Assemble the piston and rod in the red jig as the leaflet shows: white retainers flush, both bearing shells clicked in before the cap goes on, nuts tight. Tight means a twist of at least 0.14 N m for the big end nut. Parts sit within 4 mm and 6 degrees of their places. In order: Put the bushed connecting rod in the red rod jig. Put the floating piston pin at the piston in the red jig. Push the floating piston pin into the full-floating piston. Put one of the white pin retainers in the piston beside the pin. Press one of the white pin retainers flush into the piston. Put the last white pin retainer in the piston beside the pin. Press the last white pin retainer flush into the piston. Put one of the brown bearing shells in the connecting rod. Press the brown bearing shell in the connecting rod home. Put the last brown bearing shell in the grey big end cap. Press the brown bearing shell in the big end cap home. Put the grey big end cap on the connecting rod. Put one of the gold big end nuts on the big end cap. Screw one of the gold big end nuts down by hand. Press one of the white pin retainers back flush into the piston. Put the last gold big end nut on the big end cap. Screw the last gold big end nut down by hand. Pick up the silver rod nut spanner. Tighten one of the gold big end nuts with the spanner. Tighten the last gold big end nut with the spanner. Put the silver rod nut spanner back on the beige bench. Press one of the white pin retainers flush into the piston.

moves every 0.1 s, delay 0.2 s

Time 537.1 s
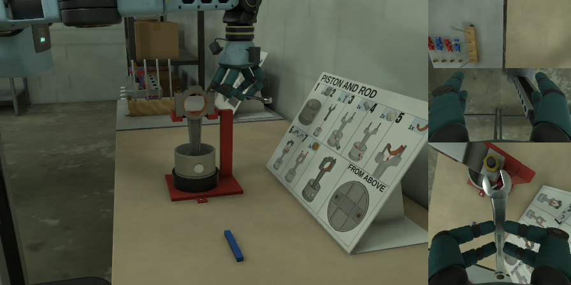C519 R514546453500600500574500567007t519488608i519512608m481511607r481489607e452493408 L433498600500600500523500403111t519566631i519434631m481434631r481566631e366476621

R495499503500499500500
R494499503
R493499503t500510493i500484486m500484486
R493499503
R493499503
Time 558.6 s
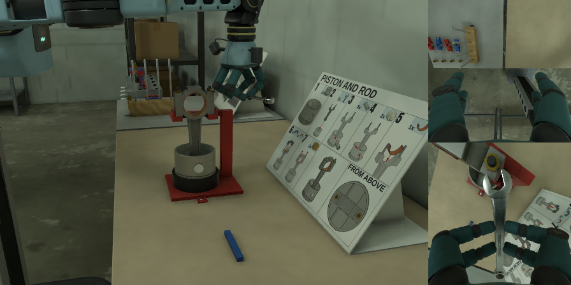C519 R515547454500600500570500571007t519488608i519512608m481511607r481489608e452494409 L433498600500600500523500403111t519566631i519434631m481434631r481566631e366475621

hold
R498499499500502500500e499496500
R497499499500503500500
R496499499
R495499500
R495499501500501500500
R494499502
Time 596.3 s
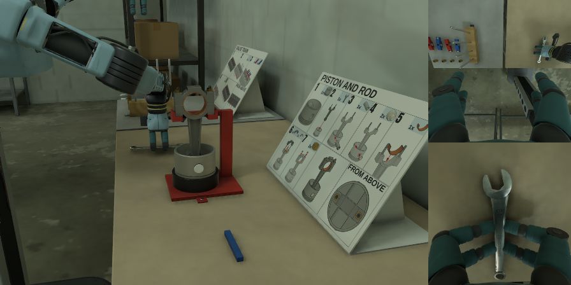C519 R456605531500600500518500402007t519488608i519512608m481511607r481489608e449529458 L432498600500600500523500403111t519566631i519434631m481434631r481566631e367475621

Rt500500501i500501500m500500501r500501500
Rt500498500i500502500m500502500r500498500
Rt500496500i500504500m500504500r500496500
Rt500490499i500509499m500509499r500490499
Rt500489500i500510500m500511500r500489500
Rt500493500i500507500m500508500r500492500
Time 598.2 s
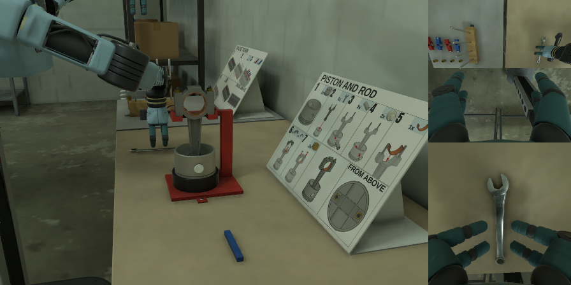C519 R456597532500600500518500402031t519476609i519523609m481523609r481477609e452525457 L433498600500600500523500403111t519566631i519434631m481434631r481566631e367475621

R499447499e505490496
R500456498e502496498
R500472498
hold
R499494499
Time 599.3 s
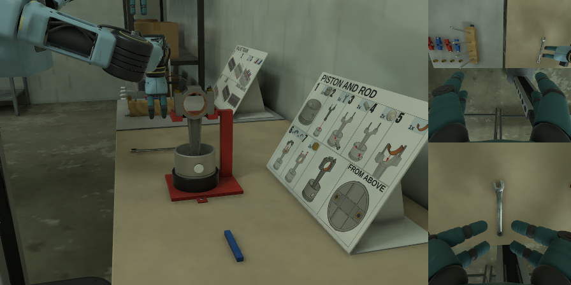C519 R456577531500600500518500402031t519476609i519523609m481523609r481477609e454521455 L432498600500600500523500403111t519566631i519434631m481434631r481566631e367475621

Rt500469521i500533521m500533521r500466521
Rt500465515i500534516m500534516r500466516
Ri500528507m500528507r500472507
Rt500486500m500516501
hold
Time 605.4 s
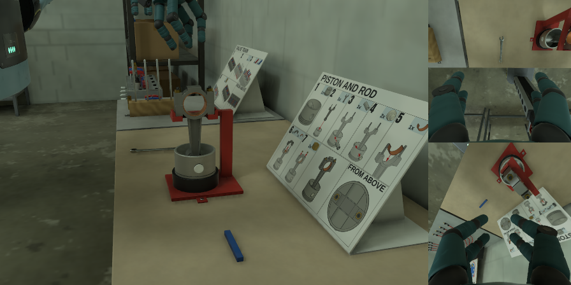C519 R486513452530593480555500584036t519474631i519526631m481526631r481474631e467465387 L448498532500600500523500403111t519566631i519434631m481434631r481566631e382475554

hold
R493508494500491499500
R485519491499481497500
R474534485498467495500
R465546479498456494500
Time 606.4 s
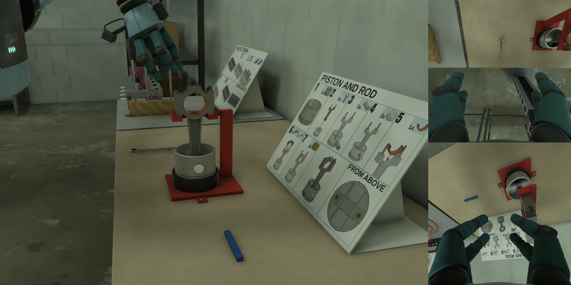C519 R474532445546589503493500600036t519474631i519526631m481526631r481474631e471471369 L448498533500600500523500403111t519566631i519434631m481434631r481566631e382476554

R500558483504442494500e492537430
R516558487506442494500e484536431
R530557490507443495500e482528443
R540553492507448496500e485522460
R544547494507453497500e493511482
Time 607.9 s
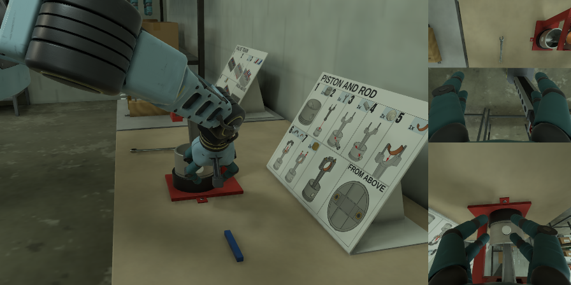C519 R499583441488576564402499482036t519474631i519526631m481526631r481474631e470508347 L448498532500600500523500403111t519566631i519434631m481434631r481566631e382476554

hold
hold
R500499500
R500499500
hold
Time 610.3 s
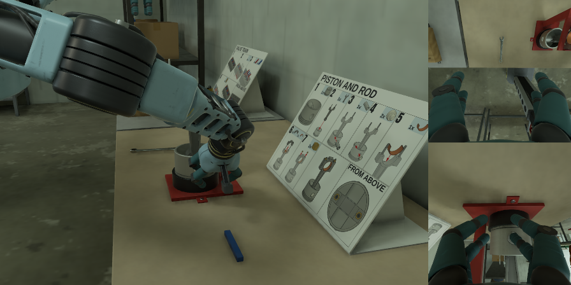C519 R500588449484574565403500476036t519474631i519526631m481526631r481474631e471514354 L448498533500600500523500403111t519566631i519434631m481434631r481566631e382476554

R500498496
R501496492e500496497
R503493485e499494492
R504488479
R505474474
R505460472
R506446472e492473471
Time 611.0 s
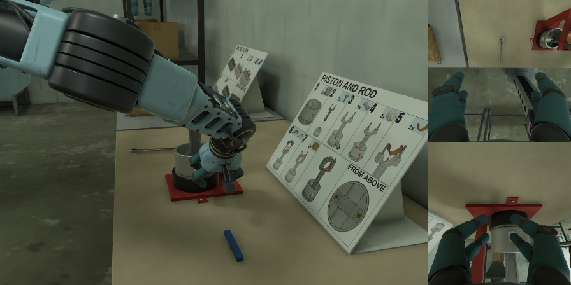C519 R501586445485574565403500477036t519474631i519526631m481526631r481474631e470511350 L448498533500600500523500403111t519566631i519434631m481434631r481566631e382476554

R505440473e492471474
R504444476e492473478
R503454481
R501470488
hold
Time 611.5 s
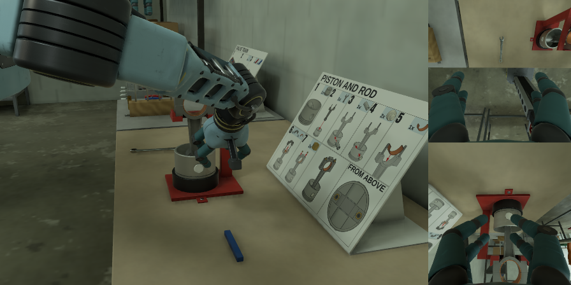C519 R503566435485574565403501477036t519474631i519526631m481526631r481474631e467501340 L448498533500600500523500403111t519566631i519434631m481434631r481566631e382475554

hold
hold
hold
R499499499
hold
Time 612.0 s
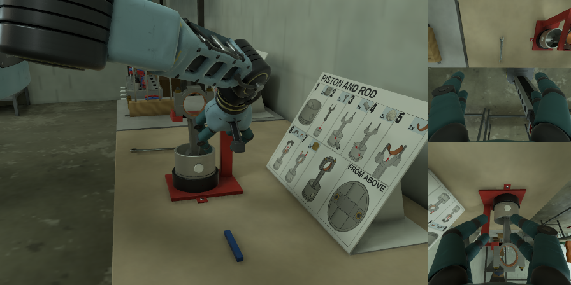C519 R504561433485574565403501477036t519474631i519526631m481526631r481474631e467500338 L448498533500600500523500403111t519566631i519434631m481434631r481566631e382475554

hold
hold
hold
hold
hold
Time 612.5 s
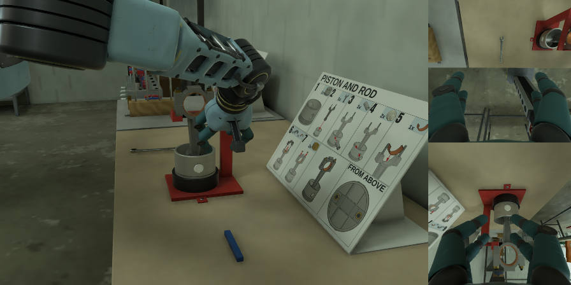C519 R504560433485574565403500476036t519474631i519526631m481526631r481474631e467500338 L448498533500600500523500403111t519566631i519434631m481434631r481566631e382475554

hold
hold
hold
hold
hold
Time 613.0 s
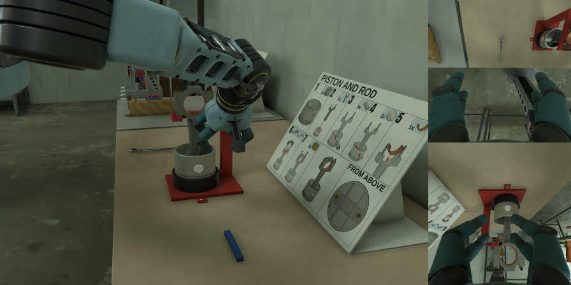C519 R504560433485574565403500476036t519474631i519526631m481526631r481474631e467500338 L448498533500600500523500403111t519566631i519434631m481434631r481566631e382475554

done
